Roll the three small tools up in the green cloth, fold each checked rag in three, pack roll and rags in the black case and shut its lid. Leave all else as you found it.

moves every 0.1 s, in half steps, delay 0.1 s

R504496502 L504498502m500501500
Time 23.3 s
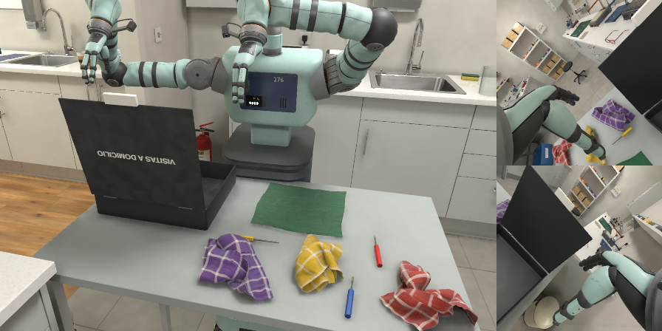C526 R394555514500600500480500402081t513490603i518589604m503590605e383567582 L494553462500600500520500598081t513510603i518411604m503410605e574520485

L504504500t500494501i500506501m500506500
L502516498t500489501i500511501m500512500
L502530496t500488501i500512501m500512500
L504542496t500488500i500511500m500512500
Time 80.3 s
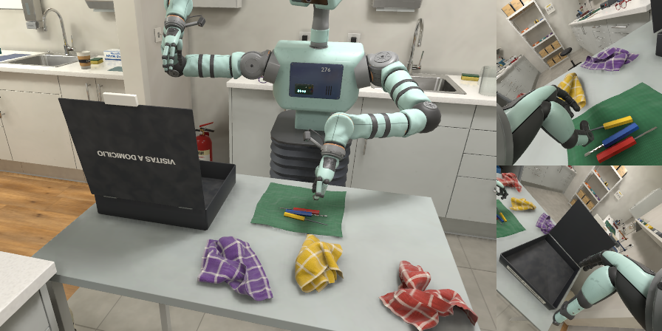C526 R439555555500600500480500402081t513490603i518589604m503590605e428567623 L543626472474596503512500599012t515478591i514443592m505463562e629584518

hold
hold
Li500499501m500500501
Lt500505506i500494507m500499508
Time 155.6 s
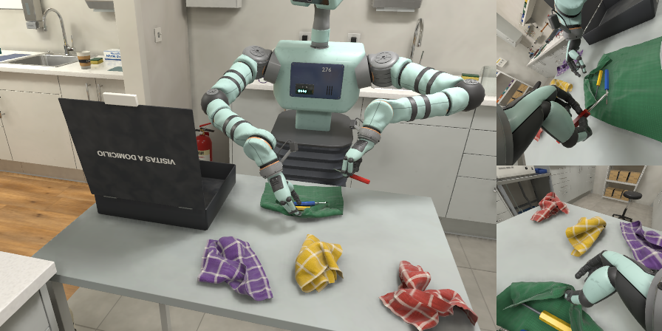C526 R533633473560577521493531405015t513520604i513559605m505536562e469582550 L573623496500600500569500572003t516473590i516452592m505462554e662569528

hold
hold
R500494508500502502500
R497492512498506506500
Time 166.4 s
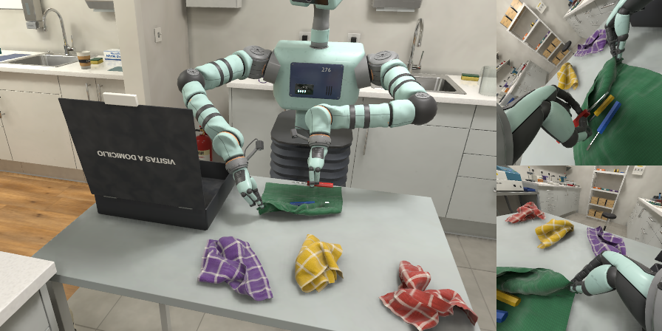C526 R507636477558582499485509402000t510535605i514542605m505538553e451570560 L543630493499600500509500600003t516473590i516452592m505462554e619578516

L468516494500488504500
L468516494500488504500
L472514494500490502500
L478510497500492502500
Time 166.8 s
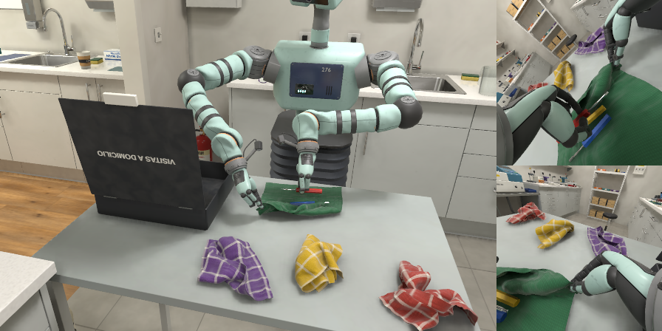C526 R507636477558582499485509402000t510535605i514542605m505538553e451570560 L536634491497600500499500600003t516473590i516452592m505462554e611581517

L484506499500492502500
L490504499498494502500
L496500500
hold
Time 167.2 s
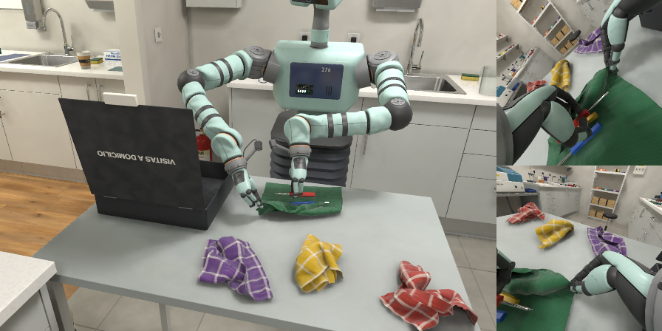C526 R507636477558582499485509402000t510535605i514542605m505538553e451570560 L532636490496600500494500600003t516473590i516452592m505462554e607582518

Lt500497499i500505497
hold
hold
hold
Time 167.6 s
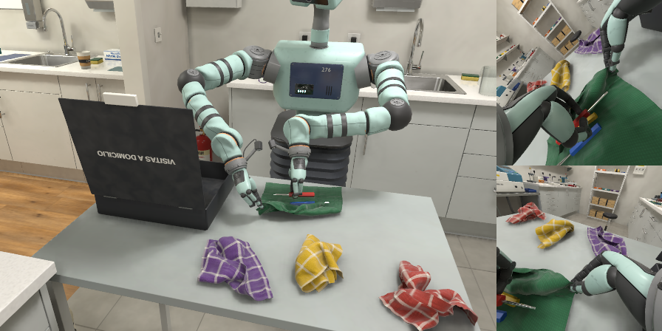C526 R507636477558582499485509402000t510535605i514542605m505538553e451570560 L532636490496600499494500600003t516473591i515453592m505462554e607582518

R506496502
L504496502
hold
hold
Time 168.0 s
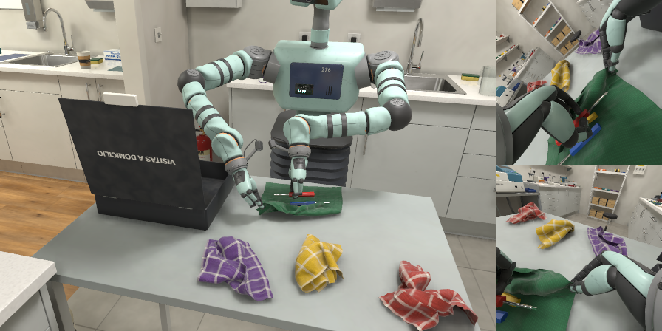C526 R507636477558582499485509402000t510535605i514542605m505538553e451570560 L532636490496600499494500600003t516473591i515453592m505462554e607582518

hold
L502500500
L502502500
L502504502
L502508504
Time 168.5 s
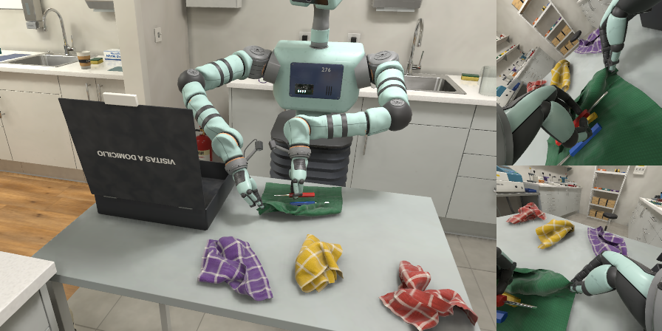C526 R507636477558582499485509402000t510535605i514542605m505538553e451570560 L532637489496600499494500600003t516473591i515453592m505462554e607582518

L502510502
L502510502
L502510502
L502508502
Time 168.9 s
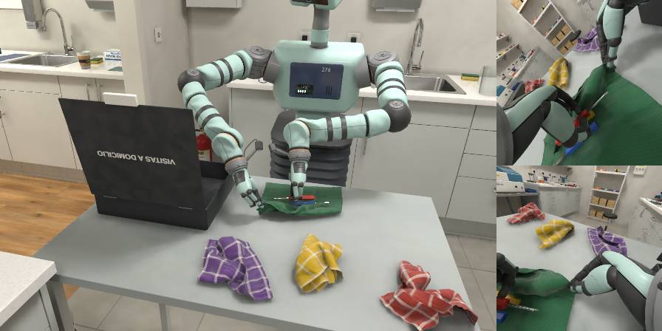C526 R507636477558582499485509402000t510535605i514542605m505538553e451570560 L532640490496600499494500600003t516473591i515453592m505462554e607584519

L502504502
L504502502
hold
L502498502
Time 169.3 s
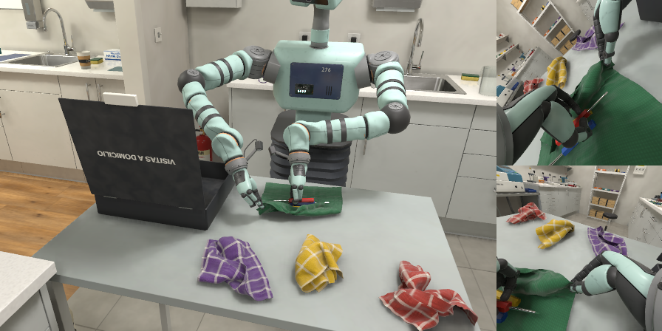C526 R507636477558582499485509402000t510535605i514542605m505538553e451570560 L532642490496600499494500600003t516473591i515453592m505462554e607585519

Lt500495498i501504498
hold
Lt500497499i500503499
Lt500499499i500501499
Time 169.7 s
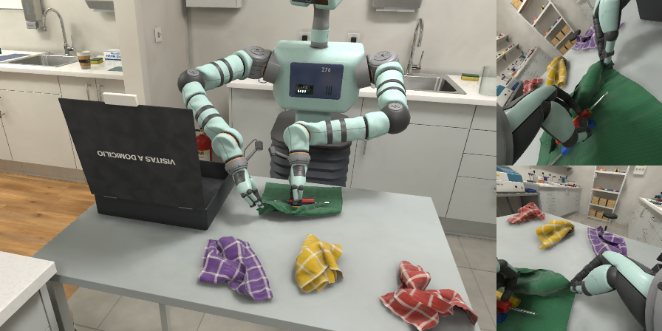C526 R507636477558582499485509402000t510535605i514542605m505538553e451570560 L532642490496600499494500600003t516473591i515453592m505462554e607585519

Lt500501500i500499500
Lt500502500
Lt500502500i500498500
Lt500504500i499495500m500500501
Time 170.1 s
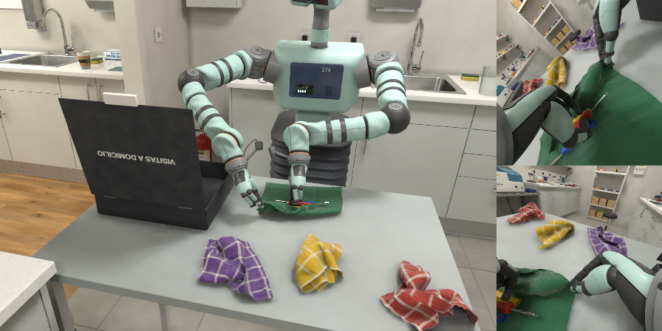C526 R507636477558582499485509402000t510535605i514542605m505538553e451570560 L532642490496600499494500600005t515475591i515451592m505462554e607585519

Lt499505500i499492500m500501504
Lt499503500m500501506
Lt499501500m500501506
hold
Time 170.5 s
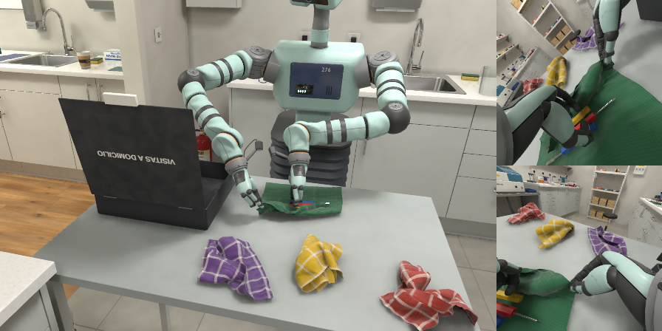C526 R507636477558582499485509402000t510535605i514542605m505538553e451570560 L532642490496600499494500600012t515478591i514444592m505464560e607585519

Lm500500502
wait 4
L502492502
L502486502
L502478502
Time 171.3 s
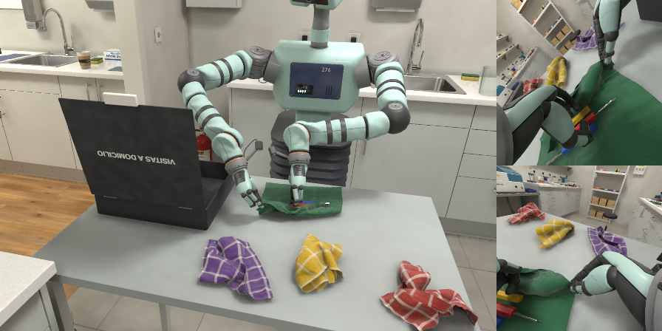C526 R507636477558582499485509402000t510535605i514542605m505538553e451570560 L532641490496600499494500600012t514478591i514443592m505464562e607584519

L504472502
L506464500
L506462500
L506474500
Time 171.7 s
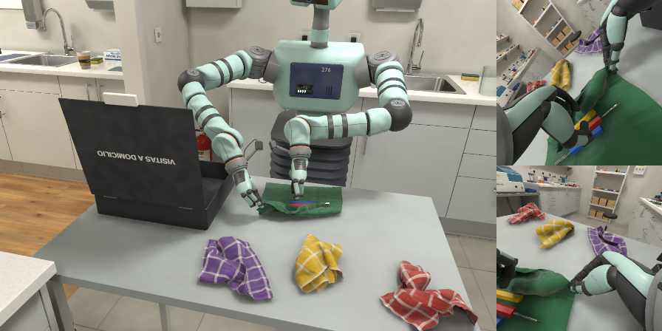C526 R507636477558582499485509402000t510535605i514542605m505538553e451570560 L533635489496600499494500600012t514478591i514443592m505464562e608581518

hold
L502496502
hold
hold
L506496502500498500500
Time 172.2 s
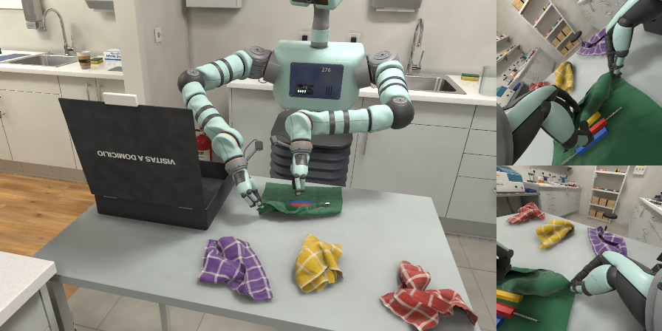C526 R507636477558582499485509402000t510535605i514542605m505538553e451570560 L533633489496600499494500600012t514478591i514443592m505464562e608580518

L514492503500496500500
L520490501500492498500
L524488501502490498500
L532486502500488498500
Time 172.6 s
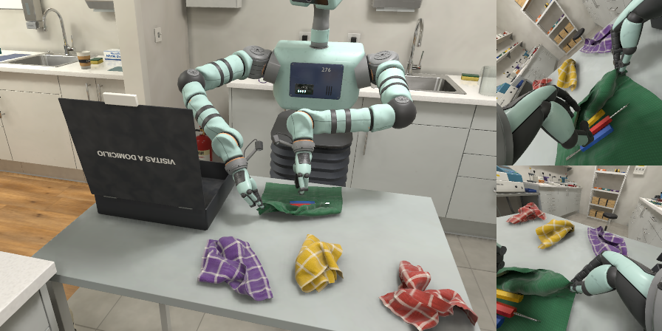C526 R507636477558582499485509402000t510535605i514542605m505538553e451570560 L537631489497600500489500599012t514478591i514443592m505464562e610579517

L536486502500486496500e514482495
L538486502500484496500
L538488504498484496500
L536492506492482496500
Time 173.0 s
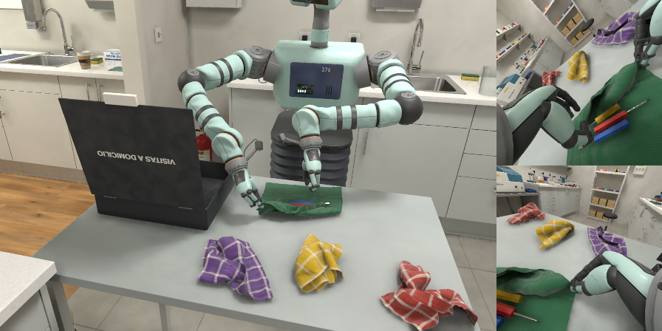C526 R507636477558582499485509402000t510535605i514542605m505538553e452570560 L545629490500600499477501597012t514478591i514443592m505464562e614576516

L534496506488480495500
L530500506486482495500
L524502507488484495500
L518500505492488496500
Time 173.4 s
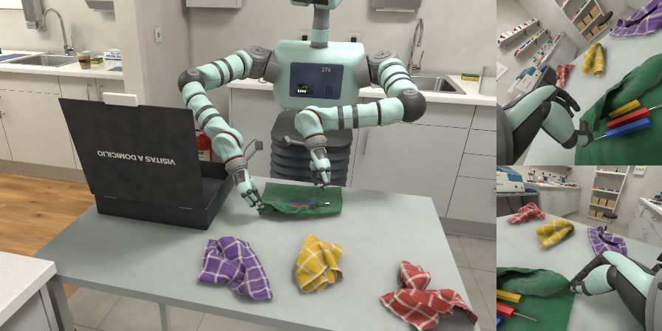C526 R507636477558582499485509402000t510535605i514542605m505538553e452570560 L551630490504599490464511593012t514478591i514443592m505464562e615574516

L514498503494492498500
hold
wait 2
Lt500500501i500499501
Lt500505507i498492508
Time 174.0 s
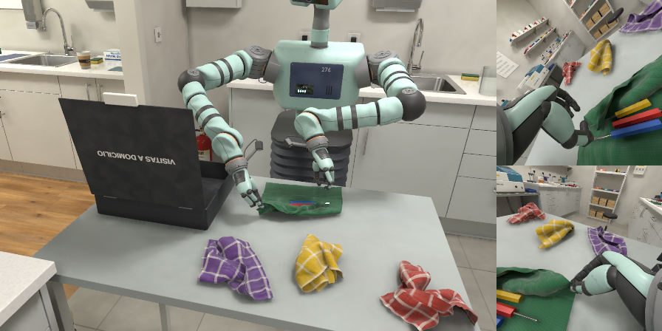C526 R507636477558582499485509402000t510535605i514542605m505538553e452570560 L553630490505599487461514591012t514478591i514443592m505464562e614573516

Lt500517513i498480513
Lt500525512i499475510
Lt499526505i501480503
Lt499516500i501488499
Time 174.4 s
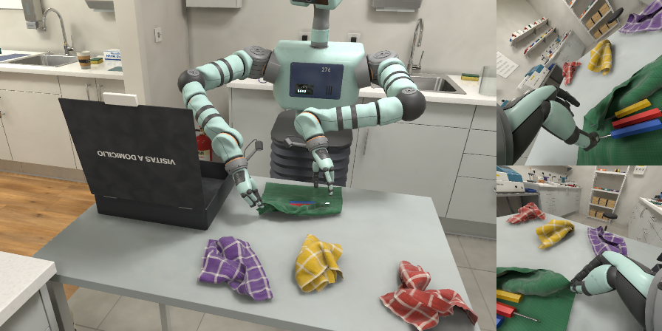C526 R507636477558582499485509402000t510535605i514542605m505538553e452570560 L553630490505599487461514591050t514503605i513416605m505464562e614573516

Lt498508498
Lt499503499
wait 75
L502498502t500490501i500505501
Lt500485501i500511501
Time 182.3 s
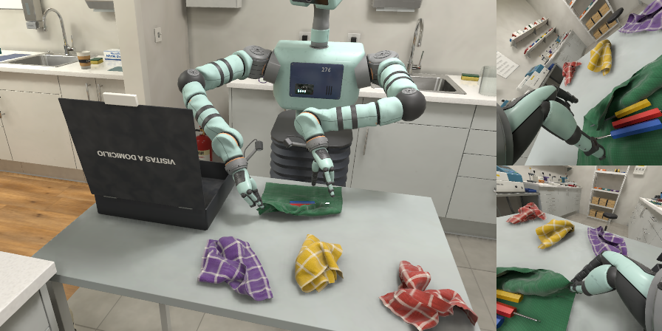C526 R507636477558582499485509402000t510535605i514542605m505538553e452570560 L553630490505599487461514591059t513510603i513413604m505464562e614573516

L502500502t500485501i500512501
L502502500t500488500i500508499
L502504500502500500500t500487500i500508499
L500504500t500487500i500510500
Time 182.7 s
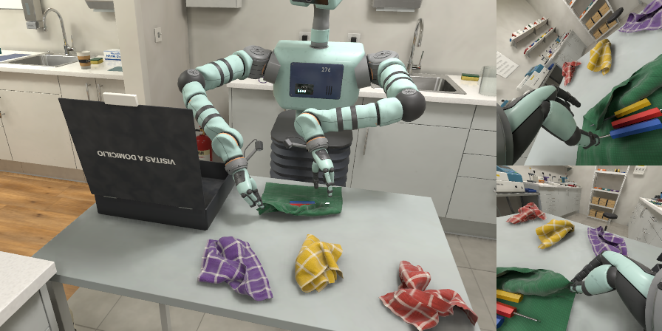C526 R507636477558582499485509402000t510535605i514542605m505538553e452570560 L553631490505599488461513591035t513492605i513427606m505464562e614574516

L500502500t500489500i500512500
L502504500502500500500t500492500i500512500
L502504500502502502500t500497499i500505499
L500504500502502502500t501485496i501516496m500500498
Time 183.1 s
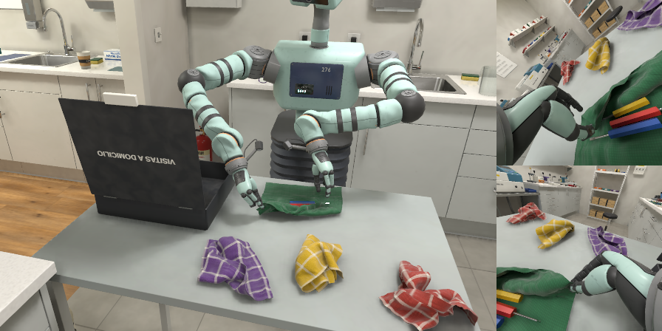C526 R507636477558582499485509402000t510535605i514542605m505538553e452570560 L553632490505599489461512591015t513480605i513441606m505464562e615575516

L502504500t500499500i500502500m500500501
L502504498t501492498i501509498m500500499
L500504498502500502500t499505501i499495501m500500501
L500504500i499496501
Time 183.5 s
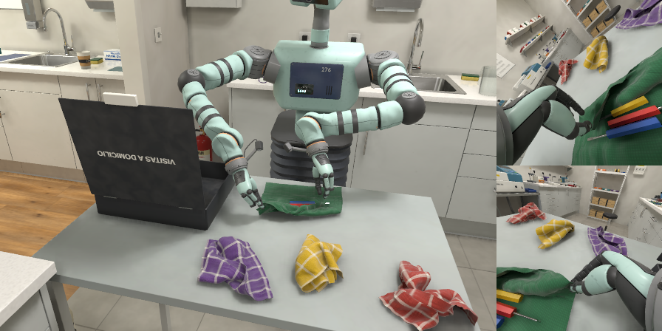C526 R507636477558582499485509402000t510535605i514542605m505538553e452570560 L552634489504599490462511592003t513472603i514449604m505464561e615577516

L502504500
L502504500502500500500t500503501
L502504500
L500504500
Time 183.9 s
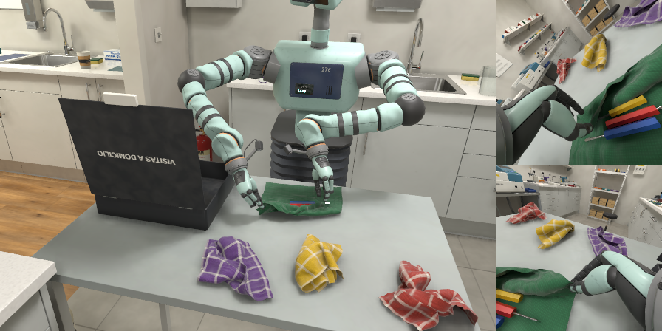C526 R507636477558582499485509402000t510535605i514542605m505538553e452570560 L552636489504600492462509592011t513478604i513444605m505464562e615578516

L500504500500502500500
L502504500
L502504500
L502502500
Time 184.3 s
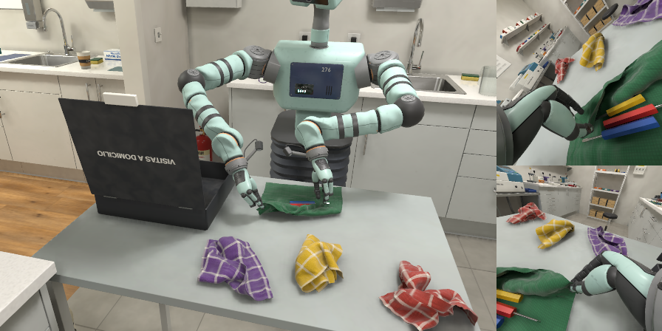C526 R507636477558582499485509402000t510535605i514542605m505538553e452570560 L552637488504600492463509592012t513478604i513444605m505464562e615579517

L502500500
hold
hold
L502502502
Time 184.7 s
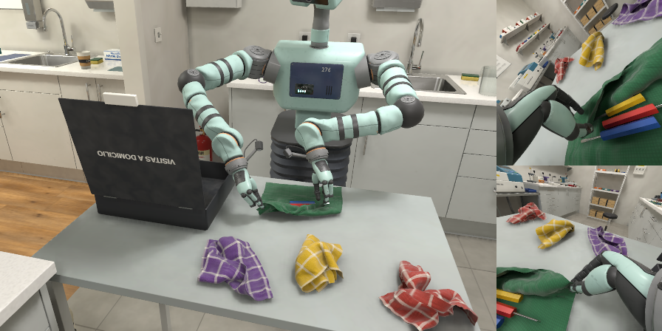C526 R507636477558582499485509402000t510535605i514542605m505538553e452570560 L552638488504600492463509592012t513478604i513444605m505464562e615579517

L502508502
L502512502
L502510502
L502504502
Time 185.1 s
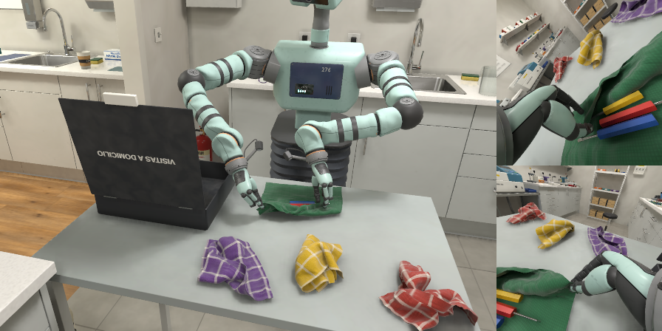C526 R507636477558582499485509402000t510535605i514542605m505538553e452570560 L552641488504600492463509592012t513478604i513444605m505464562e614581517

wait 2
Lt500497500i500502500
Lt500494500i500504500
Li500504500
Lt500495500i500505500
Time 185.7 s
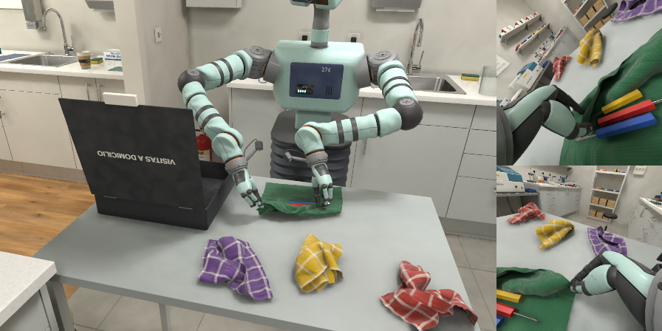C526 R507636477558582499485509402000t510535605i514542605m505538553e452570560 L552641488504600492463509592007t513475604i513446605m505464562e614581517

L502498502t500496500i501505500
Lt500496500i501505500
Lt500496500i501505500
Lt500496500i500505500
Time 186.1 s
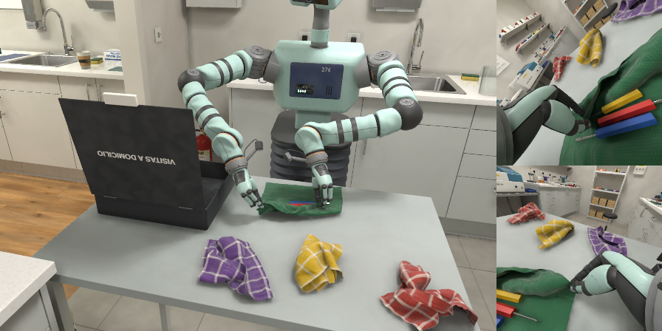C526 R507636477558582499485509402000t510535605i514542605m505538553e452570560 L552641488504600492463509592000t513470605i514452605m505464562e614581517

Lt500495500i500505500
Lt500495500i501505499
Lt500494500i501506499
Lt500493499i501506498
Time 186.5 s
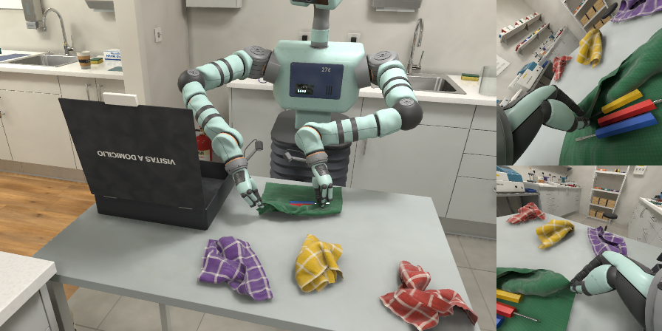C526 R507636477558582499485509402000t510535605i514542605m505538553e452570560 L552641488504600492463509592000t513467605i514455606m505464562e614581517

Lt500493499i500504499
Lt500489496i501509497m500500499
Lt502483494i503515494m500500497
Lt502480493i503518492
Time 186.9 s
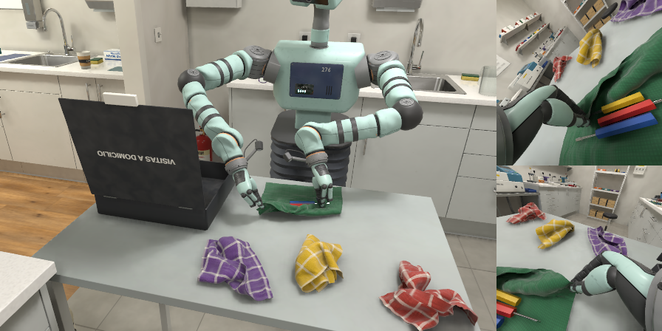C526 R507636477558582499485509402000t510535605i514542605m505538553e452570560 L552641488504600492463509592000t512466606i514456606m505464561e614581517

Lm500500497
Lm500500497
hold
Li502519492m500500497
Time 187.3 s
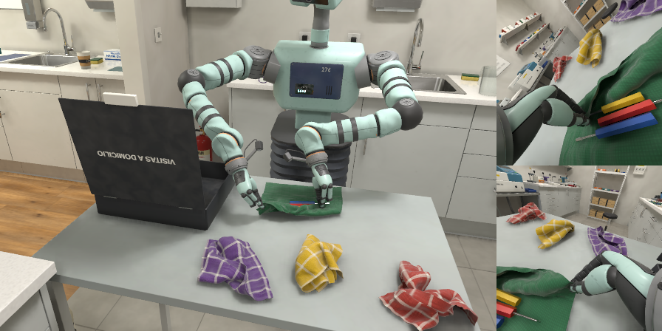C526 R507636477558582499485509402000t510535605i514542605m505538553e452570560 L552641488504600492463509592000t513465606i515455606m505464556e614581517

L502498502
Lm500500498
Lm500500498
Lm500499498
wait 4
R504494504498500504500 L502496500
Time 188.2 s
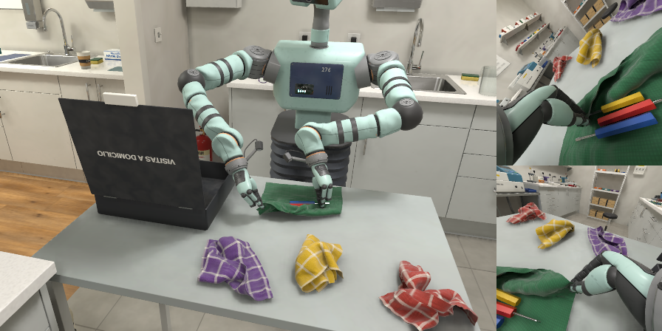C526 R507636477558582499485509402000t510535605i514542605m505538553e452570560 L552641488504600492463509592000t512465606i514455606m505463553e614581517

R504492506498500508500 L502494500500502500500
R506490508499498510500 L504490500500504500500
R508488508499498512500 L506488500500506500500
R506486508497498516500 L506486498500508500500
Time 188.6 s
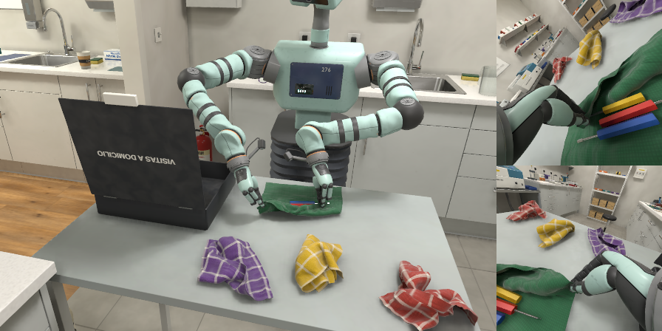C526 R508635478552586498485507401000t510535605i514542605m505538553e451568560 L553640487503600492465509593000t512465606i514455606m505463553e616580517

R507484510497496520500 L506484498500508502500
R507484512497496522500 L506482498500508502500
R507484512497496522500 L508482498500508500500
R507484512497496520500 L508484498500508500500
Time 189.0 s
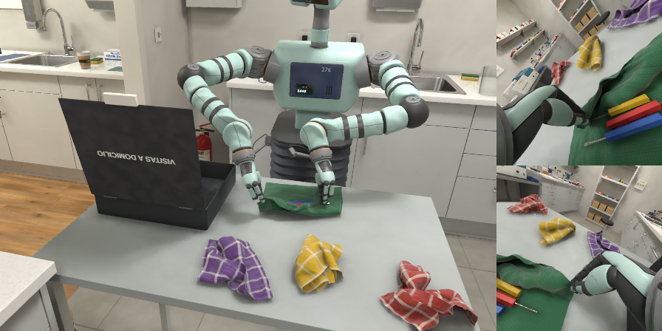C526 R508632480537593497487502401000t510535605i514542605m505538553e452565559 L554637486502600492471509595000t512465606i514455606m505463553e619579516

R507486512499496520500 L510482497500510500500
R505488512499498520500 L514482497500516500500
R505488514497498520500e511484491 L518482495500520500500
R507488514497498520500 L518482495500520500500
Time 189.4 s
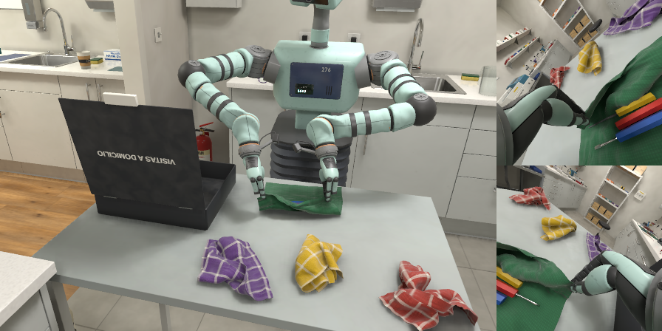C526 R509630482523597495489498401000t510535605i514542605m505538553e453561558 L556634485502600492482509598000t513465606i514455606m505463553e625577516

R507490514497498522500 L518482495500520500500
R507490514497496520500 L518482495500520500500
R505490514497496520500 L520480495500518500500
R503492512497498518500 L516482495500516500500
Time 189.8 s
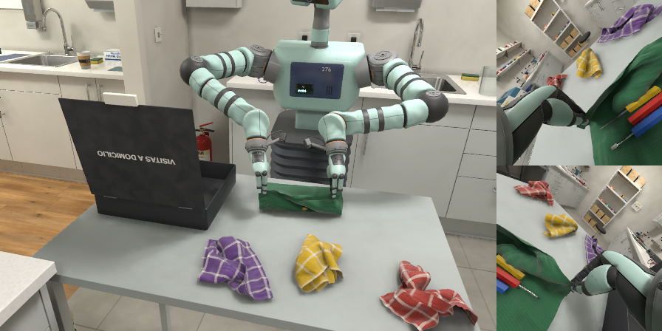C526 R509629485508599493492494401000t510535605i514542605m505538553e455559557 L560630484500600491497509600000t513465606i514455606m505463553e633574517

R505492510497498514500 L514486497500514500500
R504494508499500510500 L510490499500510500500
R504496508500500508500 L508492500500508500500
hold
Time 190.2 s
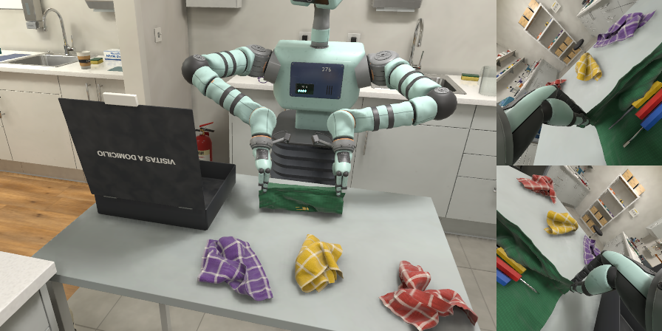C526 R510628486499600492493492401000t510535605i514542605m505538553e456558555 L563628483500600492506508599000t513465606i514455606m505463553e638573518

hold
hold
R500498506498500500500 L502498504498500502500
R501498510496500500500 L502498508496500502500
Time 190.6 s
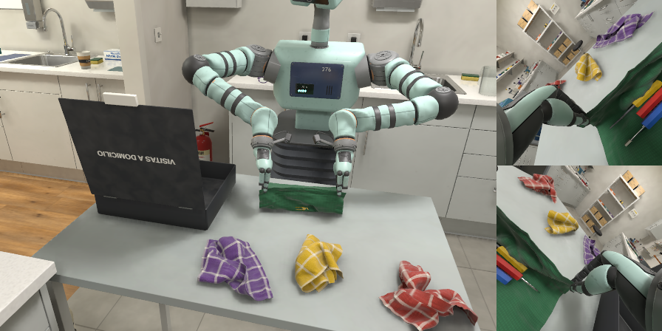C526 R510628487499600491493491401000t510535605i514542605m505538553e456558555 L563628483499600491506509599000t513465606i514455606m505463553e639573518

R501500514494500500500 L503500514494500500500
R501502516492500502500 L505502518492500500500
R505506520490500501500 L505504522490500501500
R505506524490500501500 L505506524488500501500
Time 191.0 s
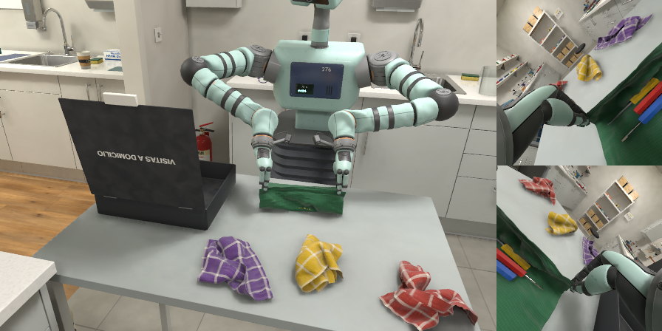C526 R511629490498599485493485401000t510535605i515542605m505538553e454560557 L563629486499599485506515599000t513465606i514455606m505463553e639575519

R504506526488500501500 L507508524488500499500
R505508524488500501500e496516504 L507508524488500499500
R505512522490500501500 L505510522488500501500
R505512520490500499500 L505512520490500501500
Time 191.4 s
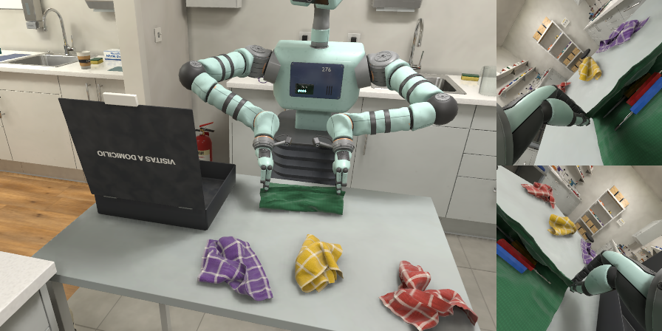C526 R512632494498597477493477403000t510535605i515542605m505538553e453564558 L564632491498597476507524597000t513465606i514455606m505463553e640579520

R503512520490500499500 L505514520490500501500e498514502
R503514520490500501500 L505514520490500501500
R503516518490500501500 L505516516490500499500
R503516516490500501500 L505516516490500499500
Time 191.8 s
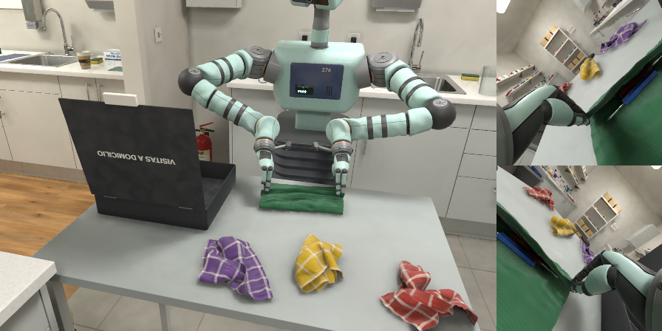C526 R512635498497595469493469405000t510535605i515542605m505538553e452570560 L565635494498595468506532595000t513465606i514455606m505463553e640583520

R503518514490500501500 L503518516490500501500
R503518514490500501500 L503518514492500502500
R501516512492500500500 L503516510492500500500
R502514508494500500500 L502514508494500500500
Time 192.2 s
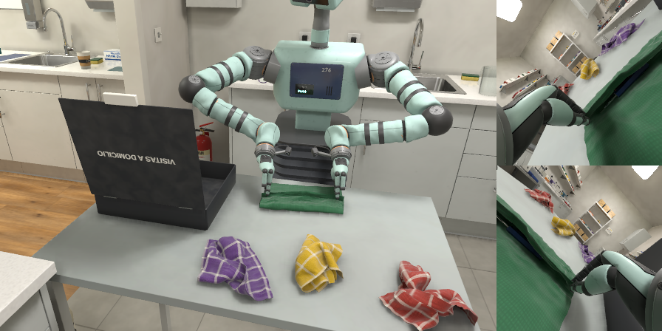C526 R513640500497593463493462408000t510535605i515542605m505538553e451576561 L566640497497592462506538592000t513465606i514455606m505463553e639588522

R502510506494500500500 L502510506496500500500
R500506506e504504498 L502506504496500500500
R500502504
L502498502
